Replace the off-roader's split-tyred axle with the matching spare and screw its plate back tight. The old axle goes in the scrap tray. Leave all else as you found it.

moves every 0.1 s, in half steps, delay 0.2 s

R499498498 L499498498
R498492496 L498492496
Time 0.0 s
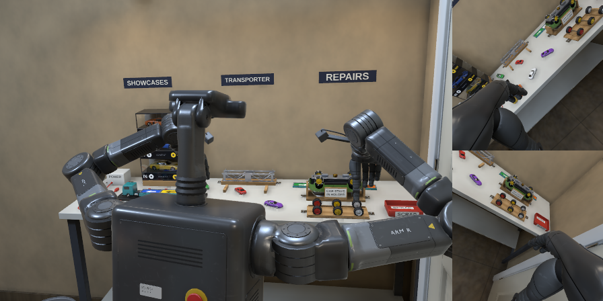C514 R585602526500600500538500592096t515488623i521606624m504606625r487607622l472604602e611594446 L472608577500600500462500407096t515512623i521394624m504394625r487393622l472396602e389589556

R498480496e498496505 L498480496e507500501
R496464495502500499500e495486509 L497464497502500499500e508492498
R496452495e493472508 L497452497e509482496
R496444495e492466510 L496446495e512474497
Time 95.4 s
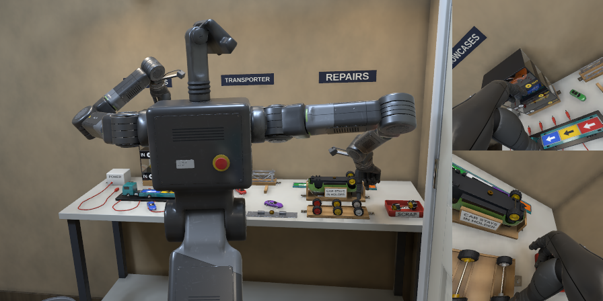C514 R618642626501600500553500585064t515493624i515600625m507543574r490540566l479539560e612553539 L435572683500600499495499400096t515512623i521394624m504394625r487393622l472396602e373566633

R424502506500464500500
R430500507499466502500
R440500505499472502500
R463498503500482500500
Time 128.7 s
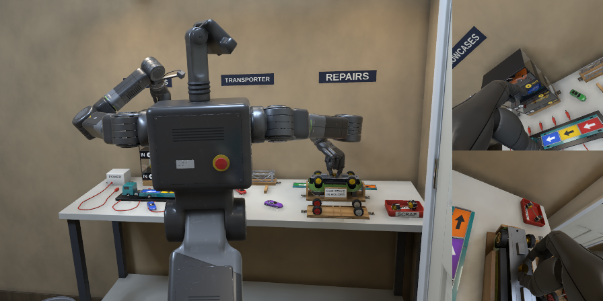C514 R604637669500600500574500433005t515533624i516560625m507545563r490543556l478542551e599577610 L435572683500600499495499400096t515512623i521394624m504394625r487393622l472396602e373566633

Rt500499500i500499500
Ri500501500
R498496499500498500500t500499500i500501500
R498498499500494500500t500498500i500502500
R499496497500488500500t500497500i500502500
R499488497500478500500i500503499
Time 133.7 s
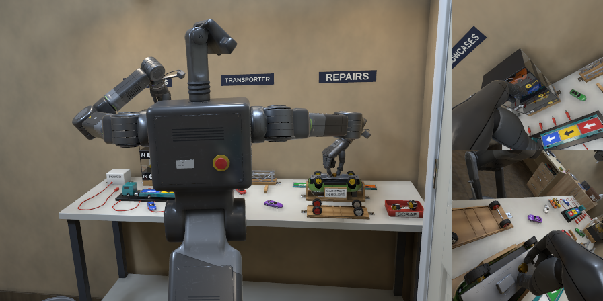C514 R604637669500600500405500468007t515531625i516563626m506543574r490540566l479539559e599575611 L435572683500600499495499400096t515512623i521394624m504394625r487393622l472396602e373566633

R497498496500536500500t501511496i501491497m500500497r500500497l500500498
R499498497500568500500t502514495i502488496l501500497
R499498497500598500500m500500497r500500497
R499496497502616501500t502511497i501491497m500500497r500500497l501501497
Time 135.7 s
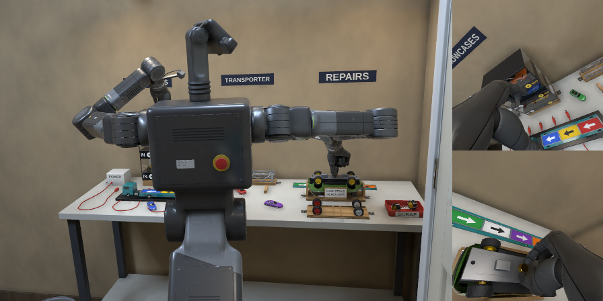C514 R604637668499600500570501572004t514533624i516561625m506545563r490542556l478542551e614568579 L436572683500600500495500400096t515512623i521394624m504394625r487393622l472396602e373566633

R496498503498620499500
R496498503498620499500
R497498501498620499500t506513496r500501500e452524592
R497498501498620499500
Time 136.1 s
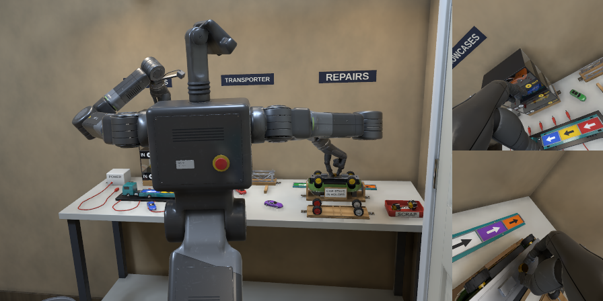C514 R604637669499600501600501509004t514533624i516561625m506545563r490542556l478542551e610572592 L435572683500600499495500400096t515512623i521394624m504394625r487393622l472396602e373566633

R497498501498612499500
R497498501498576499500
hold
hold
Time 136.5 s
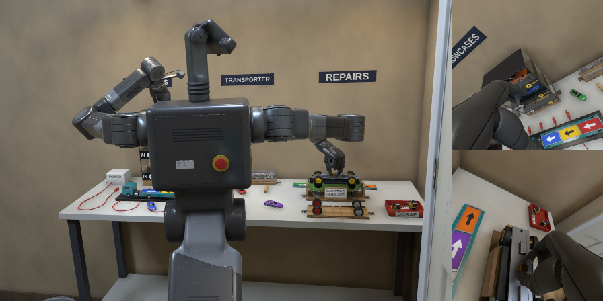C514 R603637669500600500576500435004t515533624i516561625m506545563r490543556l478542551e600577610 L435572683500600499495499400096t515512623i521394624m504394625r487393622l472396602e373566633

hold
R499498497
hold
hold
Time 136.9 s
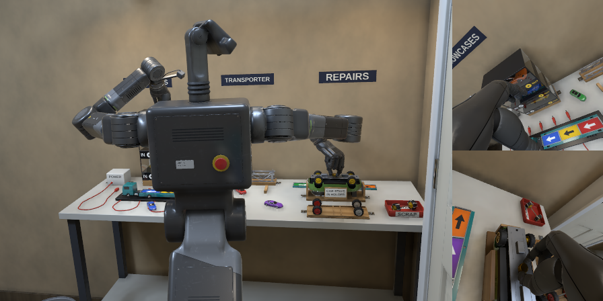C514 R603637669500600500574500432004t515533624i516561625m506545563r490543556l478542551e599578610 L435572683500600499495499400096t515512623i521394624m504394625r487393622l472396602e373566633

R500496500
Rt503512497i501491497
R499496502500498500500t501505499i500496499
R501496503500494500500t500499500i500501500
R501490503500482500500
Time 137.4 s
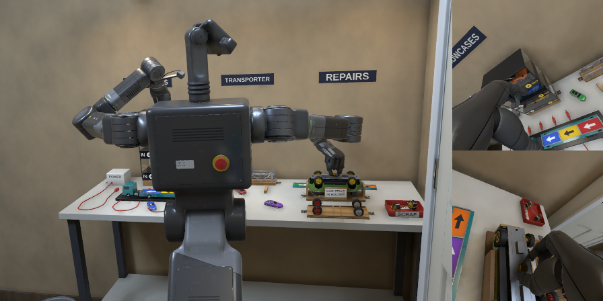C514 R603637668500600500574500432004t516533624i515561625m506545563r490543556l478542551e599578610 L435572683500600499495499400096t515512623i521394624m504394625r487393622l472396602e373566633

R500482500500468500500t500498500i500501500
R500480500500438500500t500498500i500501500
R499488497500406500500t500496500i500503500
R499494497500386500500t500496500m500500502r500499502l500499501
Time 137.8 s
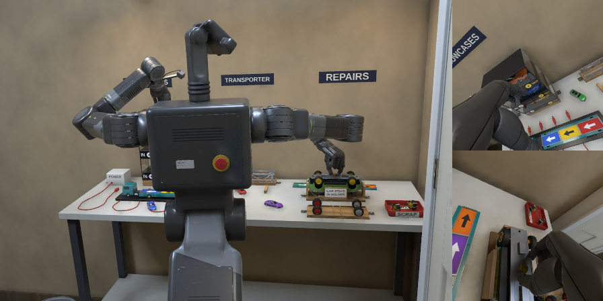C514 R604636669500600500581500441007t515532624i515563626m506545563r490543556l478542551e601577609 L435572683500600499495499400096t515512623i521394624m504394625r487393622l472396602e373566633

R497496496500380500500r500498503l500498504e546472411
R499498497500380500500t500498500m500499507r500497505l501497504
R498498499500378500500m500499504r500499506l501499505
R498498499500378500500
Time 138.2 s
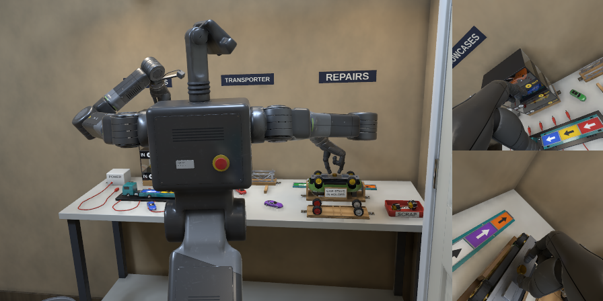C514 R604635669500600500600500508013t515528624i515566626m506545565r490542558l478541552e609573595 L435572683500600499495499400096t515512623i521394624m504394625r487393622l472396602e373566633

R498496499502378501500m500499504r500500504l501499502
R499496497502390501500r500500502l500500502
R501496498502406501500r500500502
R500496500502420501500m500501502l500500502
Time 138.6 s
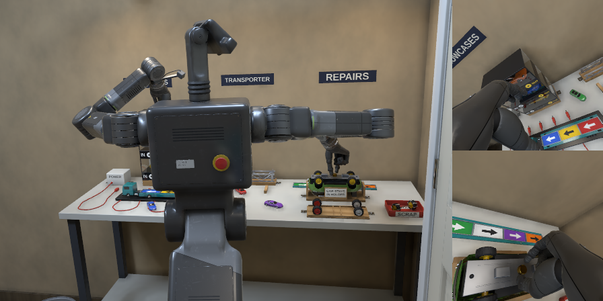C514 R603635669500600498553501585013t515527624i515567626m506543571r490540564l479539557e615566574 L435572683500600499495499400096t515512623i521394624m504394625r487393622l472396602e373566633

R502496501501426503500
R500496500502428501500
R500496500502430501500m500501501
R500498500500428500500
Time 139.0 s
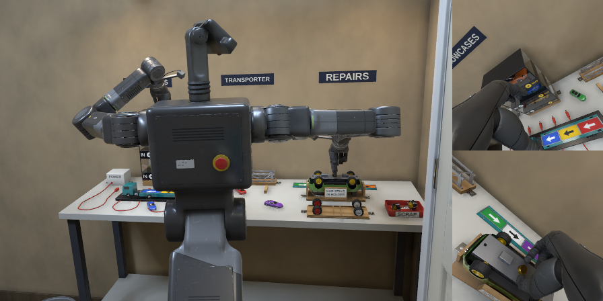C514 R603635669500600499501501600013t515527624i515567626m507543573r490541566l478539559e616565571 L435572683500600499495499400096t515512623i521394624m504394625r487393622l472396602e373566633

R497496501500424500500
R496496500500420500500
R496496500502416501500e490514553
R498498499502402501500
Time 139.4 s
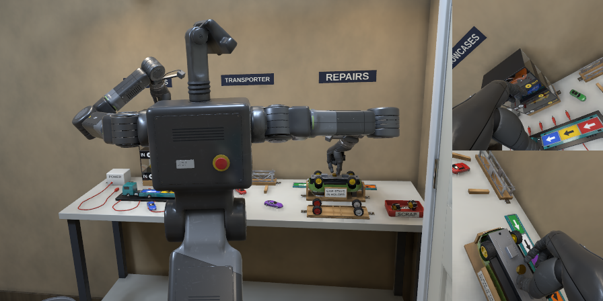C514 R604635669500600499460501591013t515527624i515567626m507544574r490541566l478539559e615566574 L436572683500600499495499400096t515512623i521394624m504394625r487393622l472396602e373566633

R497496501503388499500
R496498500500380500500
R496498500500382500500e446518618
R496500498500406500500
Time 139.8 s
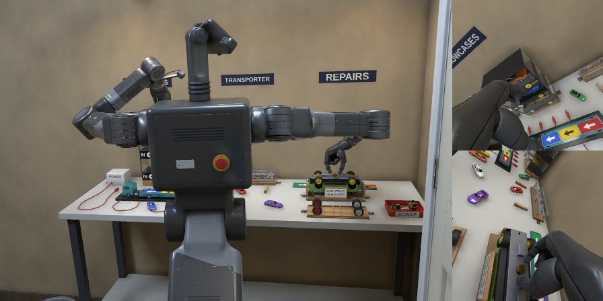C514 R604635669500600500412500548013t515527624i515567626m507544574r490541566l478539559e612570587 L436572683500600499495499400096t515512623i521394624m504394625r487393622l472396602e373566633

R499502497499434497500
R500508496499452497500
R500512496499460497500
R499508497498474499500
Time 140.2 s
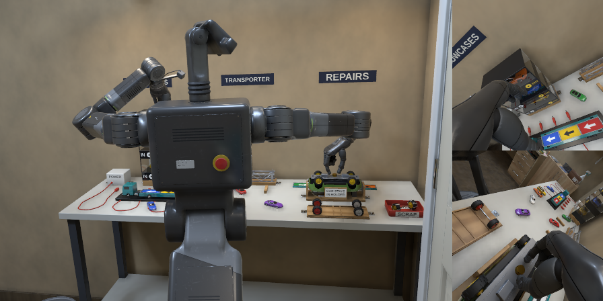C514 R603635669500600501402500481013t515527624i515567626m507544574r490541566l478539559e602574608 L435572683500600499495499400096t515512623i521394624m504394625r487393622l472396602e373566633

hold
hold
hold
hold
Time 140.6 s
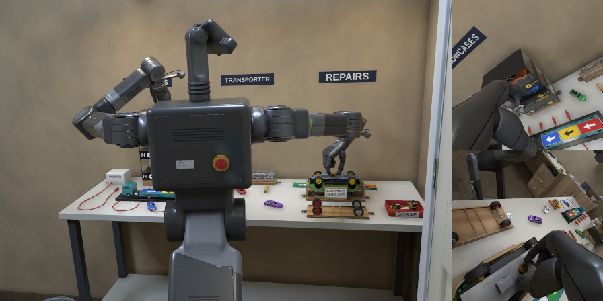C514 R604637669500600500406500466013t515527624i515567626m507544574r490541566l478539559e599574612 L435572683500600499495499400096t515512623i521394624m504394625r487393622l472396602e373566633

R499498497t500505500i500494500
R501498498501502498500
R501498498500506500500t500505500i500494500
R499498497500510500500t500504500i500498500
R498498499500520500500t500503499i501494498
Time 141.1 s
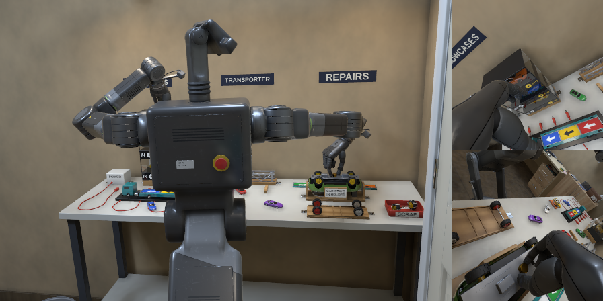C514 R604637669500600500405500467007t515531624i515563626m507544574r490541566l478539559e599574612 L435572683500600499495499400096t515512623i521394624m504394625r487393622l472396602e373566633

R498498499502536501500t501507498i502490497m500500497r500500498l501501498
R498498499502568501500t501511496i502486495r500500497e544492430
R501498498501598498500m500500497l501501497
R500498496500616500500t502512496i502487496m500500497r500500497
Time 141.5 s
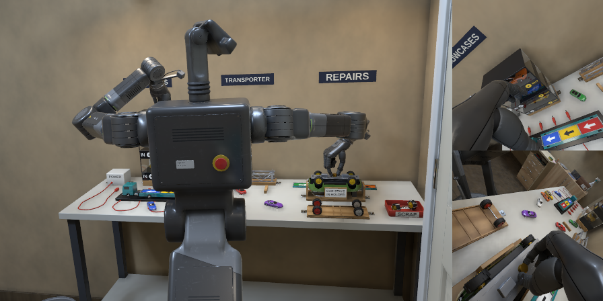C514 R604637669500600500401500485005t515532624i516561626m507544573r490541565l479539558e601575608 L435572683500600499495499400096t515512623i521394624m504394625r487393622l472396602e373566633

R499496497502620501500m500500497r500500497l501500498
R499496497502610501500m500500497l500500498
R498498499502600501500m500500497r500500497l500500498
R498498499500590500500
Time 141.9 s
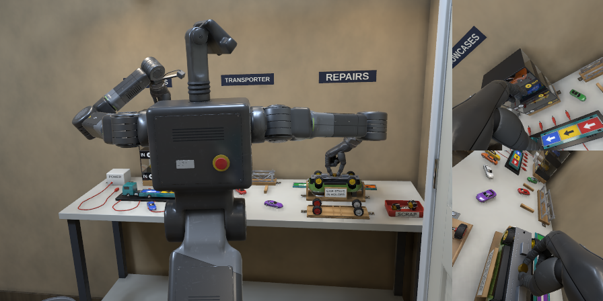C514 R604637669501600499418501557005t515533624i516560625m507544569r490541561l479540556e612571588 L435572683500600499495499400096t515512623i521394624m504394625r487393622l472396602e373566633

R496498498500580500500m500500497r500501497l500501498
R496498498500572500500t502511497i501490497m500500497l500501498
R496498498500570500500t502509498i501492498m500500497r500501498l500501498
R496498498500568500500t503511497i501490497m500501498r500501498
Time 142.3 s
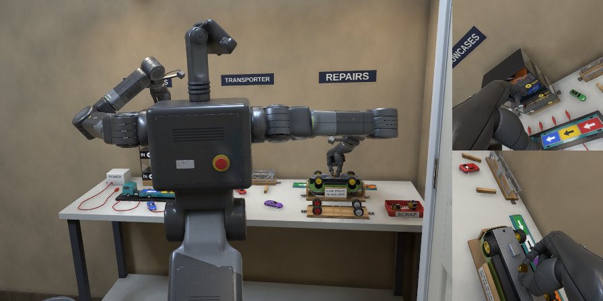C514 R604637669500600499463501593005t514532624i516560625m507544565r490541558l478540553e615567575 L435572683500600499495499400096t515512623i521394624m504394625r487393622l472396602e373566633

R496498498500568500500t503513496i502489496l500501499
R498498499500568500500i502488496r500501499
R497498501500574500500
R497498501501586498500e497506530
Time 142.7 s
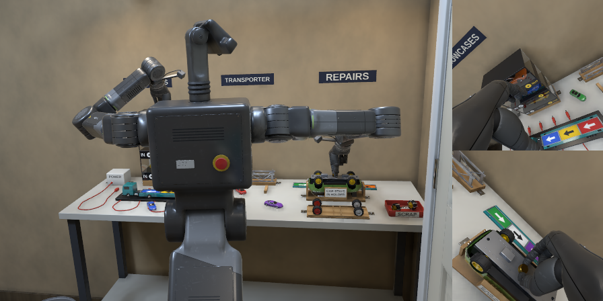C514 R604637669500600499514501599005t514532624i516560625m507545563r490542556l478542551e616566571 L436572683500600499495499400096t515512623i521394624m504394625r487393622l472396602e373566633

R497498501501598498500
R499498502498610499500
R499498502498616499500
R499498502498618499500
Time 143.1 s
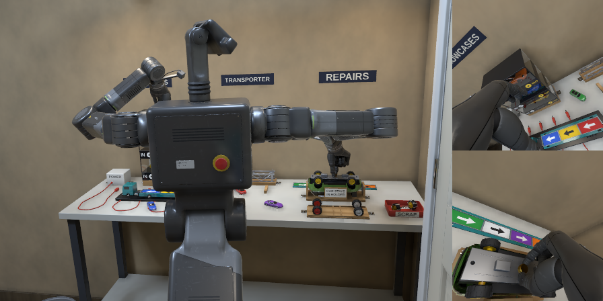C514 R604637669500600500562500578005t514532624i516560625m507545563r490543556l478542551e615567576 L435572683500600499495499400096t515512623i521394624m504394625r487393622l472396602e373566633

R497498501498620499500e463522602
R497498501498620499500
R497498501498622499500t505513496
R498498499497622501500
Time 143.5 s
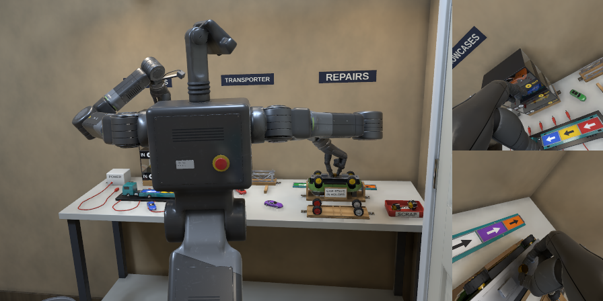C514 R604637669499600501599501510005t514532624i516559625m507545563r490543556l478542551e610572592 L435572683500600500495500400096t515512623i521394624m504394625r487393622l472396602e373566633

R498498499497614501500
R496498498497576501500
Rt506514496i501489497
hold
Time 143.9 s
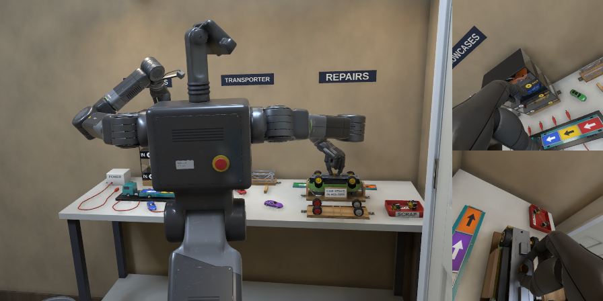C514 R604637669500600501578500438005t514532624i516560625m507545563r490543556l478542551e601577608 L435572683500600499495499400096t515512623i521394624m504394625r487393622l472396602e373567634

hold
hold
R498500499499496502500t503507498i501494498
R498498499499492502500t499500500i500499500
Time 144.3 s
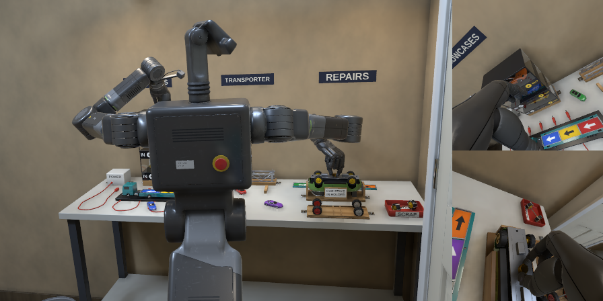C514 R604637669501600500574500432005t515532624i516560626m507545563r490543556l478542551e599578610 L435572683500600499495499400096t515512623i521394624m504394625r487393622l472396602e373567634

R500490500499478502500t500499500i500501500
R500482500499462502500t500498500i500501500
R498482499499430502500t500498500i500502500e531476457
R497490496499400502500t500497500i500502500e543468438
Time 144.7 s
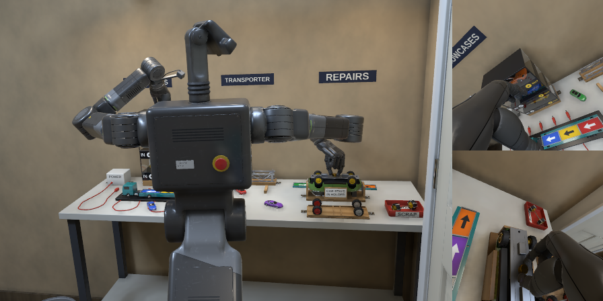C514 R604636669500600500580500440008t514531624i515562626m507545563r490543556l478542551e600577609 L435572683500600499495499400096t515512623i521394624m504394625r487393622l472396602e373567634

R498496495500382500500t500497500i499505500m500498503r500500503l501498502
R498498495500378500500t501498500m500499503r500499504l501498503
R497498496500378500500m499499507r500497504l501498506
R498498499500380500500r500498505
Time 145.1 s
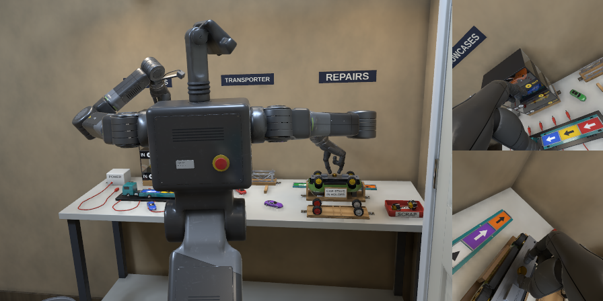C514 R604635669500600500599500514012t514527624i515566626m507544565r490542559l479540553e610571594 L435572683500600499495499400096t515512623i521394624m504394625r487393622l472396602e373566633

R498496499502378501500m500500503r500499505l500499503
R499496497502380501500m500500502l500500502
R499496497502394501500m500500502l500500502
R500496500502414501500m500500502r500500502
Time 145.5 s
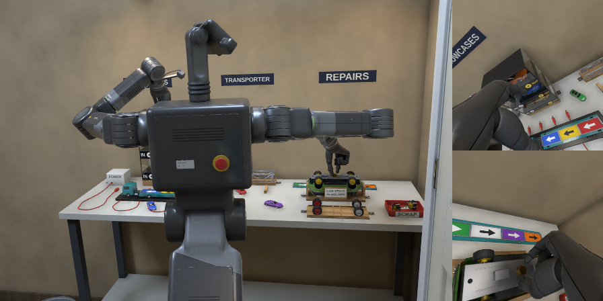C514 R604635669500600499564501577013t515527624i515567626m506544570r490540564l479539558e614568580 L435572683500600499495499400096t515512623i521394624m504394625r487393622l472396602e373566633

R502496501502424501500m500500502
R502496501502428501500m500500502
R502496501500428500500m500500502
R500496500500430500500
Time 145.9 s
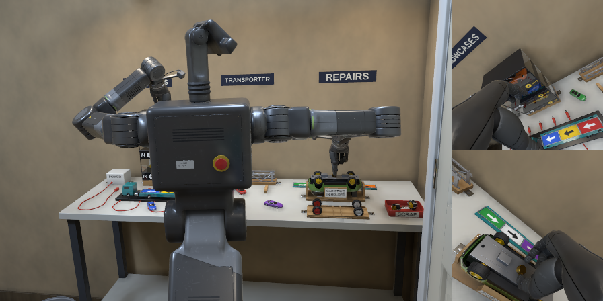C514 R604635669500600499503501600013t515527624i515567626m506543572r490540566l479539559e616565570 L435572683500600499495499400096t515512623i521394624m504394625r487393622l472396602e373566633

R498498499500428500500
R496498500502424501500
R496496500502420501500e494510546
R496496500502412501500
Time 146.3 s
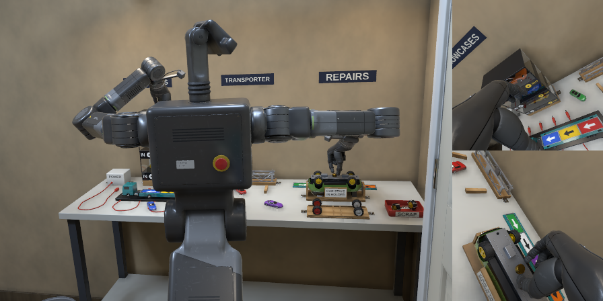C514 R604635669501600499462501593013t515527624i515567626m507543574r490540566l479539559e615566572 L436572683500600499495499400096t515512623i521394624m504394625r487393622l472396602e373566633

R497494501500396500500
R498498499500384500500
R498498499500378500500
R496500498500388500500
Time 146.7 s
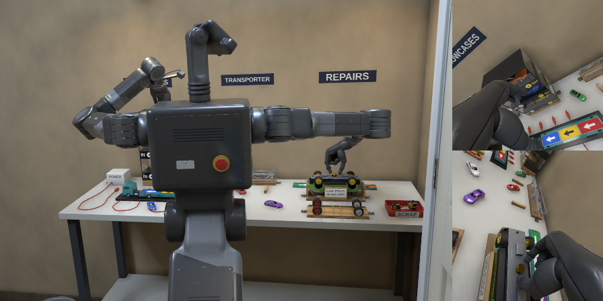C514 R604635669500600500415501552013t515527624i515567626m507543574r490540566l479539559e613569584 L435572683500600499495500400096t515512623i521394624m504394625r487393622l472396602e373567633

R496500498500414500500e451506590
R496504498501440498500
R499508497499454497500
R499512497499464497500
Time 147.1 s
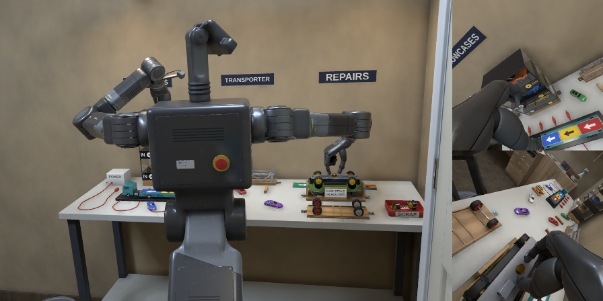C514 R604635669499600501401499487013t515527624i515567626m507543574r490540566l479539559e604573604 L435572683500600499495499400096t515512623i521394624m504394625r487393622l472396602e373567633

R499506497498480499500
hold
hold
hold
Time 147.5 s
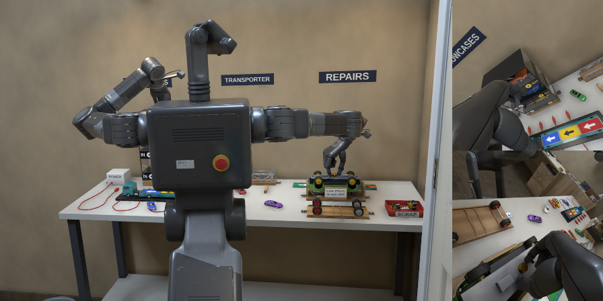C514 R604637669500600500406500467013t515527624i515567626m507543574r490540566l479539559e599574612 L435572683500600499495499400096t515512623i521394624m504394625r487393622l472396602e373566633

R497498496t500504500i501493499
R497498496501502498500
R497498496501504498500t500504500i501493499
R499498497500508500500t500504500i500499500
R499498497500520500500i500501500
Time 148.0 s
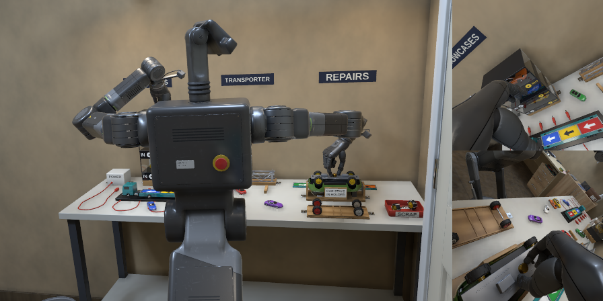C514 R604637669500600500405500467008t515530624i515563625m507543574r490540566l479539559e599574612 L435572683500600499495499400096t515512623i521394624m504394625r487393622l472396602e373566633

R499498497500538500500t500502499i500497499
R499498497500568500500t501506498i501491497m500500498r500501498l500500499
R499498497502598501500t502510497i502486496m500500497r500500497l501500497e557486399
R499496497502614501500t502511497m500500497
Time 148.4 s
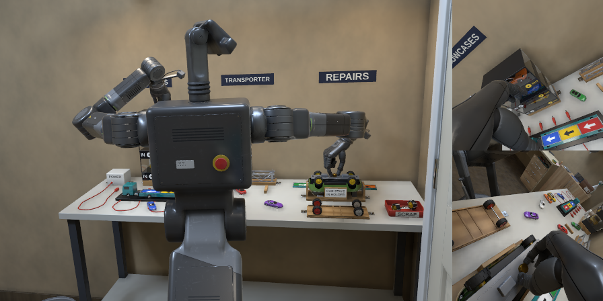C514 R604637669500600500401500486006t515532624i515562625m507543574r490540566l479539559e604574604 L435572683500600499495499400096t515512623i521394624m504394625r487393622l472396602e373566633

R499496497502616501500m500500497r500500497l501501497
R499496497502608501500m500500497r500500497
R499496497500600500500i502490497m500500497l500500498
R498498499500590500500m500500497r500500497l500500498
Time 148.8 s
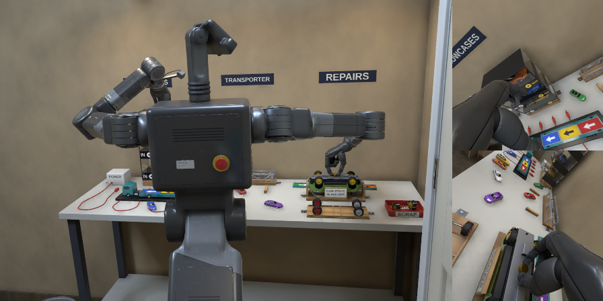C514 R604637669500600499413501549004t515532624i516560625m507543570r491540563l479539556e612571587 L435572683500600499495499400096t515512623i521394624m504394625r487393622l472396602e373566633

R496498498501580498500
R496498498503572499500t502512496m500500497r499500497l500501498
R496498498502568501500
R496498498500568500500
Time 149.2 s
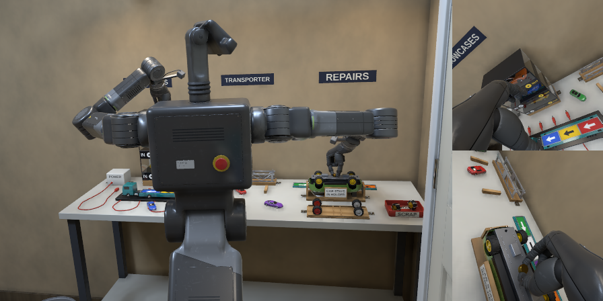C514 R604637669501600499464501593004t514532624i516560625m507544566r491540559l479540553e615566573 L435572683500600499495499400096t515512623i521394624m504394625r487393622l472396602e373567633

R496498498500568500500t504511497m500501498r500501499l500501499
R497498501500570500500
R497498501500574500500
R497498501500586500500r500501499l500501499
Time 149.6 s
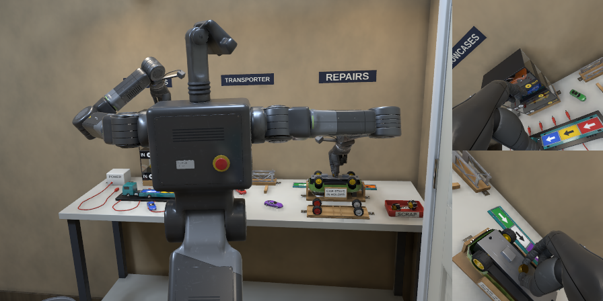C514 R604637668500600499503501600004t514532624i516560625m507544564r490540558l478541552e616565571 L436572683500600499495499400096t515512623i521394624m504394625r487393622l472396602e373567634

R497498501500598500500e493512548
R499498502500608500500
R499496502498614499500r500502499
R499498502498620499500
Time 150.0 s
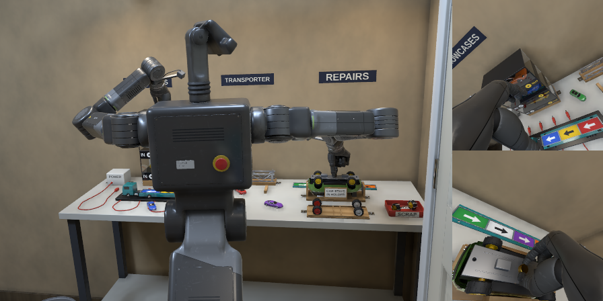C514 R604637668499600500563500578005t515532624i516560625m507545563r490542557l478542551e614568579 L435572683500600499495499400096t515512623i521394624m504394625r487393622l472396602e373566633

R498498499498620499500e463522602
R496498498496622498500
R498496499496620498500
R498498499497620501500
